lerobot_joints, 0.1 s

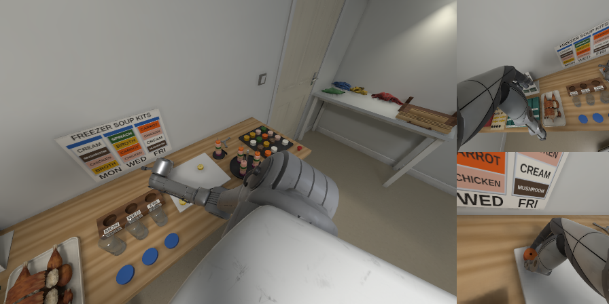R joints 25 13 -8 67 -15 -63 81, 729 -374 32, 25 15 -96, 52 -85 0, 15, tips 15 28 134, 16 71 135, 7 48 68, -11 45 61. L joints 112 67 -61 114 -87 97 -107, 473 119 636, 0 0 -100, -100 0 0, 104, tips 9 10 133, 25 -112 135, 6 -113 135, -11 -113 131. Torso joints 921. Base. Head -59 43. Camera 99 -71 765, 37 -63 -68, -86 -51 0
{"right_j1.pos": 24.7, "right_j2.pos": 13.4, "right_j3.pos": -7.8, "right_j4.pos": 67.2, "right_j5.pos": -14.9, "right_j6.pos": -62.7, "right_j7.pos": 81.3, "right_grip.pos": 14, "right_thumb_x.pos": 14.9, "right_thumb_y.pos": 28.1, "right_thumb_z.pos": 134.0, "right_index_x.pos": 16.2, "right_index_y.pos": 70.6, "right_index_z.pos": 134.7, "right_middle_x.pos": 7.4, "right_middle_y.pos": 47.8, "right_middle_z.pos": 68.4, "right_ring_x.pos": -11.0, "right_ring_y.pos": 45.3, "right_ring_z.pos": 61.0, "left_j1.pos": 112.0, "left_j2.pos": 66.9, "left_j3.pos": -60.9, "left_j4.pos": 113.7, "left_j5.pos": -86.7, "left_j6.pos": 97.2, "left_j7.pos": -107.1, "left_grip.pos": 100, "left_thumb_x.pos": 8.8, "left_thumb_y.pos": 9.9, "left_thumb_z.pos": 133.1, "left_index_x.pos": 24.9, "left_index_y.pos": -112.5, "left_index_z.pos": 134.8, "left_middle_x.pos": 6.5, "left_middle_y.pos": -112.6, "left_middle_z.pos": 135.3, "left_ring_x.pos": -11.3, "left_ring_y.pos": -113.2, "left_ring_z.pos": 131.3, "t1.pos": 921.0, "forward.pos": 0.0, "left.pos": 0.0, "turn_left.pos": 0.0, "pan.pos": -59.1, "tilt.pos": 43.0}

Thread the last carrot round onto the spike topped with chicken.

{"right_j1.pos": 22.5, "right_j2.pos": 14.2, "right_j3.pos": -6.6, "right_j4.pos": 74.1, "right_j5.pos": -13.6, "right_j6.pos": -66.8, "right_j7.pos": 78.5, "right_grip.pos": 0, "right_thumb_x.pos": 15.6, "right_thumb_y.pos": 38.5, "right_thumb_z.pos": 131.8, "right_index_x.pos": 17.6, "right_index_y.pos": 60.9, "right_index_z.pos": 132.3, "right_middle_x.pos": 7.4, "right_middle_y.pos": 48.6, "right_middle_z.pos": 68.1, "right_ring_x.pos": -11.0, "right_ring_y.pos": 47.1, "right_ring_z.pos": 60.4, "left_j1.pos": 112.1, "left_j2.pos": 66.8, "left_j3.pos": -60.9, "left_j4.pos": 113.8, "left_j5.pos": -86.6, "left_j6.pos": 97.3, "left_j7.pos": -107.0, "left_grip.pos": 100, "left_thumb_x.pos": 8.8, "left_thumb_y.pos": 9.9, "left_thumb_z.pos": 133.1, "left_index_x.pos": 24.9, "left_index_y.pos": -112.5, "left_index_z.pos": 134.8, "left_middle_x.pos": 6.5, "left_middle_y.pos": -112.6, "left_middle_z.pos": 135.3, "left_ring_x.pos": -11.3, "left_ring_y.pos": -113.2, "left_ring_z.pos": 131.3, "t1.pos": 921.0, "forward.pos": -0.1, "left.pos": 0.1, "turn_left.pos": 0.0, "pan.pos": -59.1, "tilt.pos": 43.0}
